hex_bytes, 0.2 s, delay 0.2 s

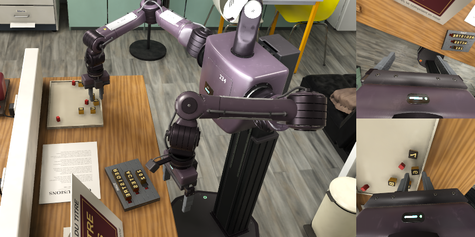R -246 1157 1486, 1 100 0, 88 -1 47, 33. L 86 903 765, 0 100 0, -46 0 89, 110. Base. Camera 2029, 6 64 77, 99 -10 0

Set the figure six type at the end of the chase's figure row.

8037FB863800800800B2B800800800800800800000800800800
